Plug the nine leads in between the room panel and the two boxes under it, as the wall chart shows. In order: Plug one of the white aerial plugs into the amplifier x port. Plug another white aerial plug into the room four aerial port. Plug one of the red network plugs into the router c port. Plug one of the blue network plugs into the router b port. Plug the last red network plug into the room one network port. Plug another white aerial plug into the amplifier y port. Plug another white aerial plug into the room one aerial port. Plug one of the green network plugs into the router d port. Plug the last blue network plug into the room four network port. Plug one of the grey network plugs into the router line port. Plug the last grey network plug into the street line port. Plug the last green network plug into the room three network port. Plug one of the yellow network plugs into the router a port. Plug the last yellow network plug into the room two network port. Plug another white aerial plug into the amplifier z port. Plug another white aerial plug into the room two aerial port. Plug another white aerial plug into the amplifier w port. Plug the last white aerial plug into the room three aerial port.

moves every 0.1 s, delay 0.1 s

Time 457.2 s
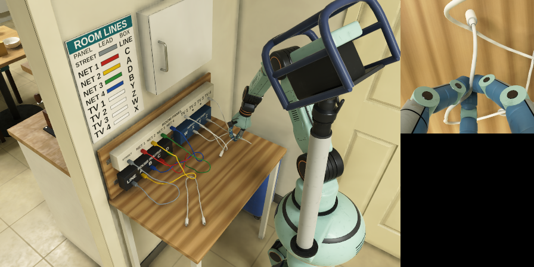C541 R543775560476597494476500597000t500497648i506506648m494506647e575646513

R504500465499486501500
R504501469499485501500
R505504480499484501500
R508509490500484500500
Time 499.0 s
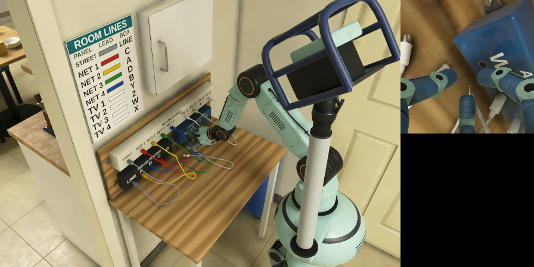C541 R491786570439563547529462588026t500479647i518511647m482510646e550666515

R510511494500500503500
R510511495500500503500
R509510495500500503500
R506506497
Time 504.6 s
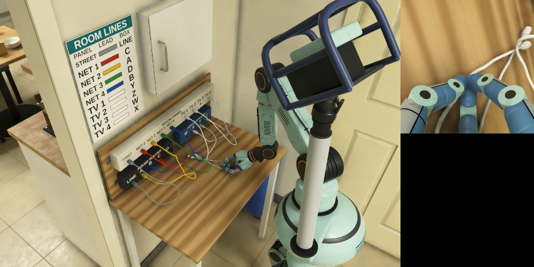C541 R531800535426565517492466594000t500495648i506504649m495505648e568672532

R519500484t500512494i484490491m515490491
R515500488500500500500t500511495i486491492m513491492
R509501492t500509496i489493493m510492494
Ri488492492m511492493
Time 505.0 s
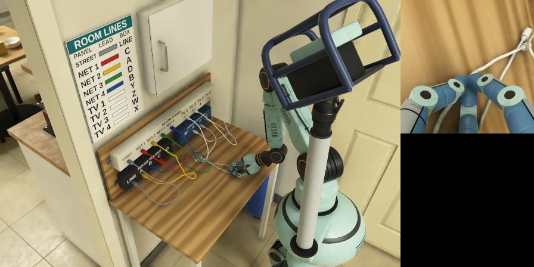C541 R539799528426565518493466594000t500495648i507504649m495505649e573674535

Rt500509495
Rt500510495i486491492m513490492
Rt500511494i485490491m514489491
Rt500512493i483490489m515489489
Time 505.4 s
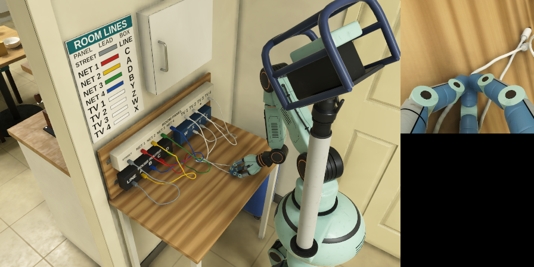C541 R539799528426565518492466594000t500496648i507505649m495506649e573674535

R501500500t500514492i481488488m517487488
R503500498500498500500i481488487m518487487
R506500497500495500500t500513493i483489489m516489489
R510501495500493500500t500510495i487492492m511491493
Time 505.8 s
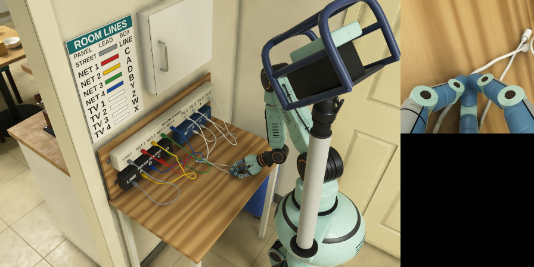C541 R540799527426565516490466594000t500496648i507504649m495505649e574674536

R514501493500491500500t500508496i488493493m510492494
R517500491500489500500
R518500490499487500500t500509495i487492492m512491492
R518501489499486499500t500511494i485491491m513490491
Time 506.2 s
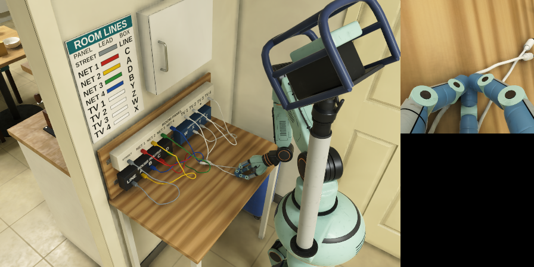C541 R546799524424565505477466591000t500495648i507505649m495505649e582674538

R517501490500487499500t500512494i484490490m515489490
R514500492500490500500t500511494i485491491m513490491
R512500494499492500500t500512494i484490490m514489490
R508501496499494500500t500511494i485491491m513490491
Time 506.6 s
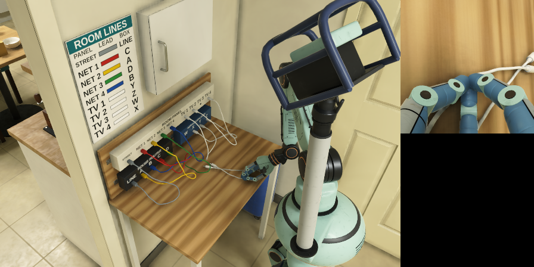C541 R553799519424565492462466586000t500496648i507505649m495505649e591673540

R504501497500496500500t500508496i488493493m510492494
hold
R501500499t500509495i487492492m512491492
Rt500511495i485491491m513490491
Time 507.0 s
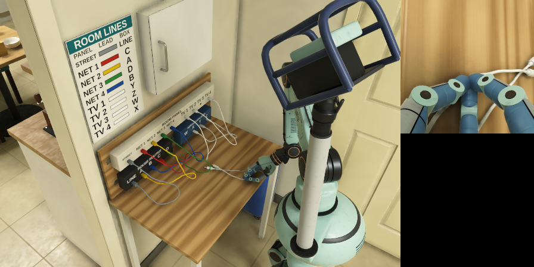C541 R555799518425565488458466584000t500496648i507505649m495505649e594673540

Rt500512494i484490490m514489490
Rt500508496i488492493m510492493
Rm510492494
Rt500501497i495496495m504495495
Rt500489499i506503497m492502498
Rt500485499i513507498m485507498
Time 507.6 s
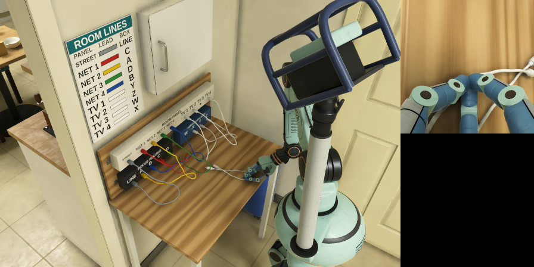C541 R555799518425565488458466584000t500495648i507505649m495505649e594673540

Rt500481500i513508499m483508499
Rt500482500m485507500
Rt500483501m486505501
Rt500485502m487504502
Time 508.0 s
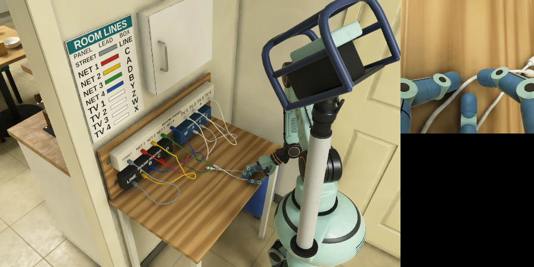C541 R555799518424564488458466584025t500481644i520512647m485511644e594673540

Rt500486503m487504503
Rt500489503i499499499m491502503
Rt500500501i492495496m502496500
Rt500508498i483490491m512491495
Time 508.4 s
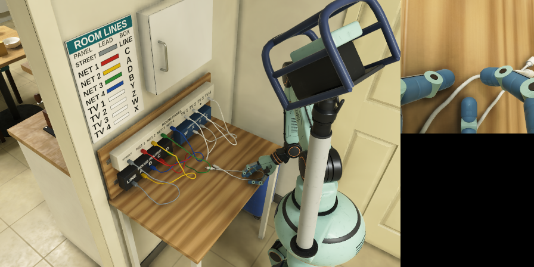C541 R555799518424564488458466584030t500477643i520512646m482513644e594672539

R499502501t500516495i476486486m520486489
R498497502i482490489
R497490502t500491505i515509507m488507506
R492484506500502499500
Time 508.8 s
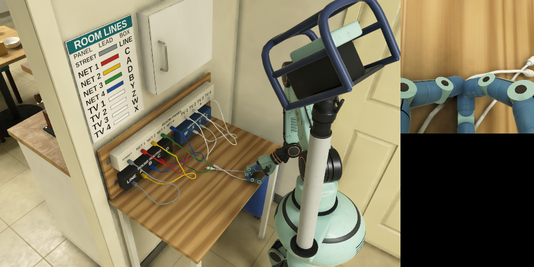C541 R554798519425565488458466584000t500489640i504501638m493502639e593672539

R486481511500505497500i516511508
R476482517501509495500m493504503
R468483523501512494500
R465486525500513493500
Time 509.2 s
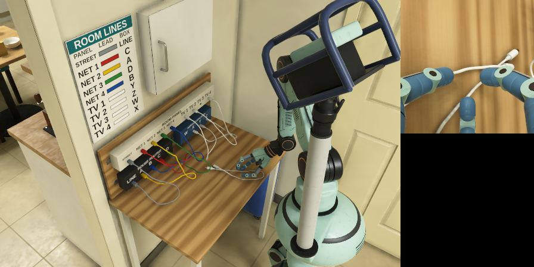C541 R546790525428569496464468588032t500475647i521512646m480512646e587662532

R466490525499514492500
R467491525499515492500
R468490525499515492500
R476484519499514492500
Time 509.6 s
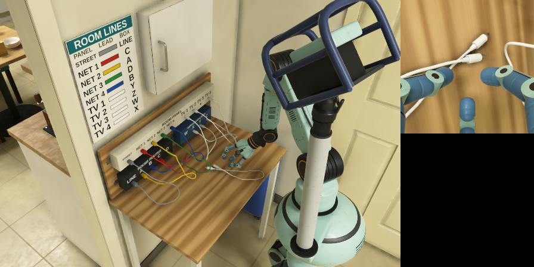C541 R532786536437577509480473594033t500475647i521512647m479512647e573652519

R487481511498514493500
R499490501498511494500
R506505494499507496500
R503511496500504498500
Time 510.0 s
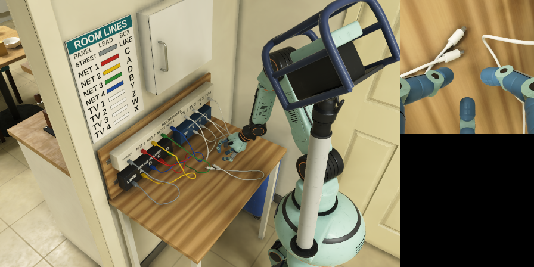C541 R528782539448584517495477597033t500475647i521512647m479512647e569645508

R497512499
R496508501
hold
hold
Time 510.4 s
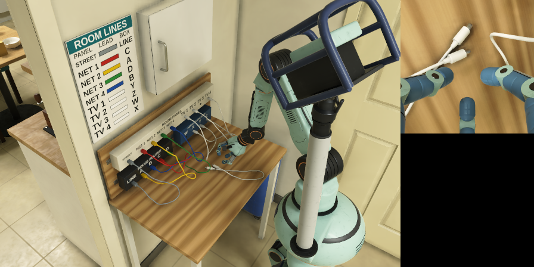C541 R527786539449584518497477597033t500475647i521512647m479512647e567648510

hold
R496504498502504504500t500503499i497498499m503498499
R493508496504508508500t500511496i487493494m513492494
R492509496506509510500t500504499i495497498m505497498
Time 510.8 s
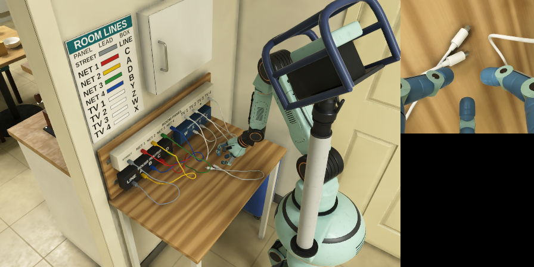C541 R526787539445580524504474597026t500478646i518511645m482510645e564650511

R493509497507509510500t500510496i487492494m514492494
R494510497507509510500t500499501i501500501m499501501
R493510497506508510500t500506498i492496497m508496497
R492510496506508510500t500494503i508505504m491505504
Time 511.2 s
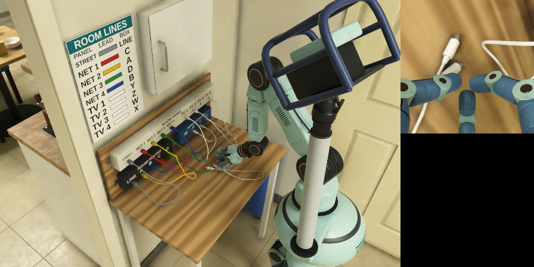C541 R523791538438569538520467592011t500484644i511506643m490506643e556661516

R493510497506509510500i507504504
R494512499504506506500t500494503m491505504
R496512501
R499510502
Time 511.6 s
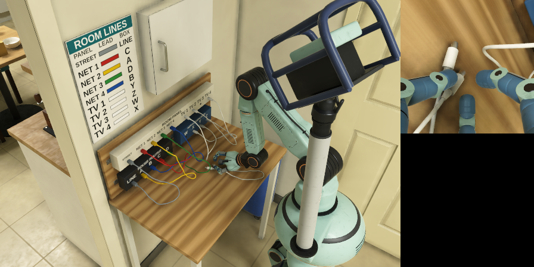C541 R520795538436561547531464588025t500479647i517510646m483510646e548671518

R501507502
R503503504
R505501506
R506500508
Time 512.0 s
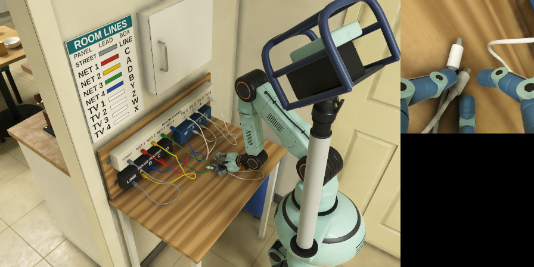C541 R521797539436561547531464588025t500479647i517510646m482510646e548673520

R506500508
R504501505
R502503502
R501505501
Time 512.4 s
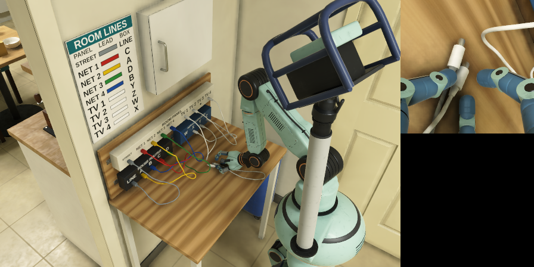C541 R523798542436561547531464588025t500479647i517510646m482510646e551674522

R500506500
hold
hold
R500502500500500500500m498499501
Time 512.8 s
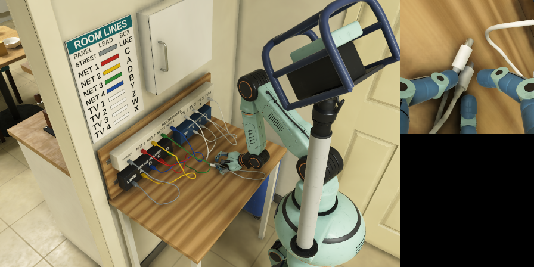C541 R523799541436561547531464588024t500481646i517510646m484511646e551675523

Rt500498501m497499501
Rt500497501
Rm496498501
hold
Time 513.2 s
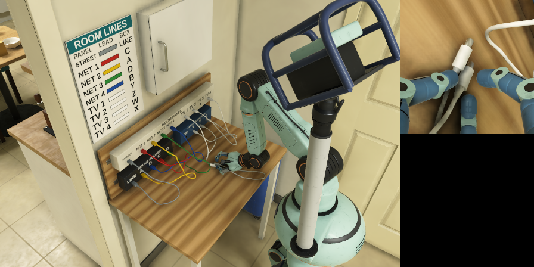C541 R523799541436560547531464588024t500481646i517510646m484511646e551675523

R500500500t500496501
R500499499m495498501
R499499500500496500500
R498499501500492500500m496499501
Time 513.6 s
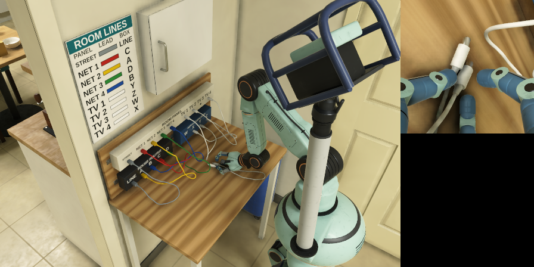C541 R523798541436561547530464588026t500478646i517510646m482511646e551675523

R498500502500491500500t500498501
R497500502500491500500t500499501
R497500502500490500500m497500502
R498501502500490500500t500501500
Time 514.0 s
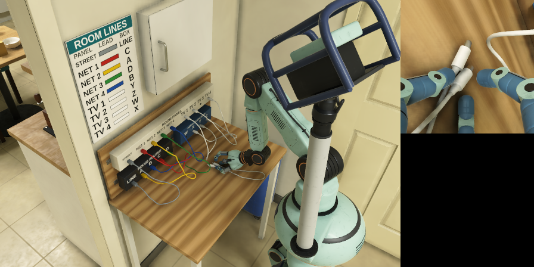C541 R522798542430560538519464591027t500477647i517510646m481510647e556674526

R498503501
R499505500499498500500t500501500
R499505500t500501500
Rm496500501
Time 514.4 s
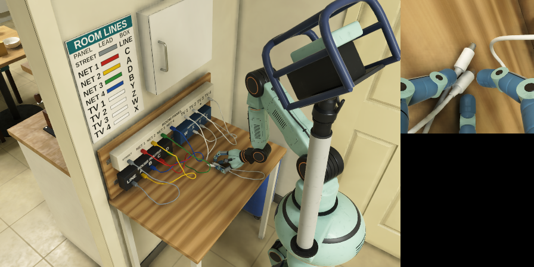C541 R521798542427560533512464593025t500479647i517510646m483511647e559674528

Rm495499501
hold
Rm494499501
Rt500508500i491495500m508494500
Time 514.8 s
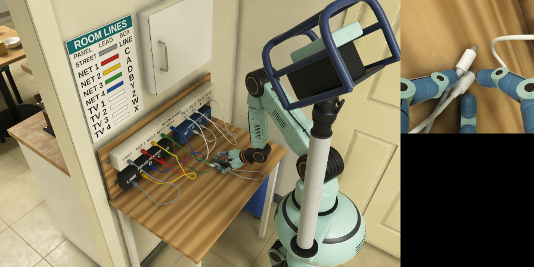C541 R521799542427560532512464593024t500480646i517510646m484511647e559674528

Rt500520495m514490494
Rt500518495
Rt500511497m508492495
R499500500t500508497i497498499m507488494
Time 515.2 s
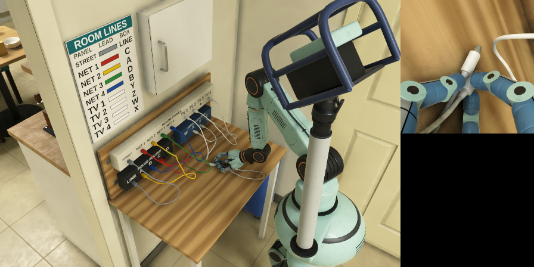C541 R521799542427561532512465593010t500489646i511506647m490512647e559675528

Ri495497498m507487494
Ri493496498
Ri492495497
Ri492494496m508488494
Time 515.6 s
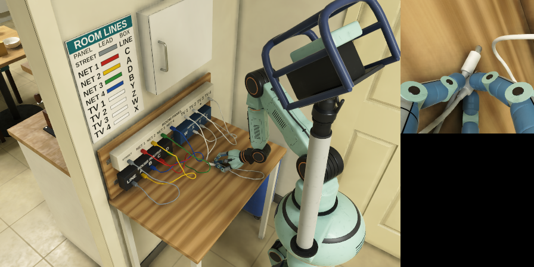C541 R521799542427561532512465593009t500489647i509506647m489511647e558675528

Ri491494495
hold
hold
R500502500
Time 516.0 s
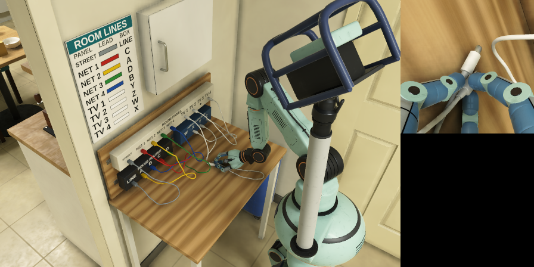C541 R521799542427561532512464593009t500489647i509505647m489511647e558674528

R500503500
hold
R500502500i500500499
R500500500i499500498
R500497500i499500497
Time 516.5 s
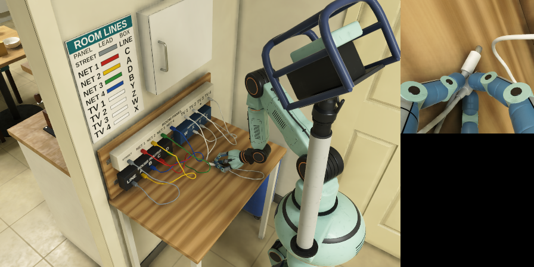C541 R521799542427560533512464593009t500489647i509505647m489511647e558675528

R500493500i497500497
R500489500i496499497
R500488500i496499499
R500489500
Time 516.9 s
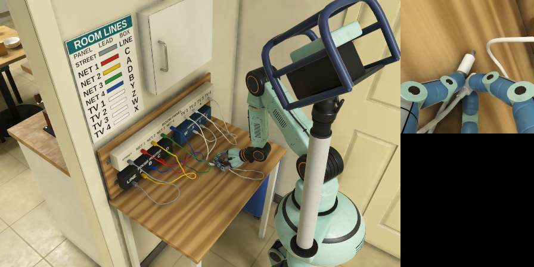C541 R521796542427561532512465593009t500489647i509505645m489511647e559672527

R500494500
hold
hold
R499494499501500501500
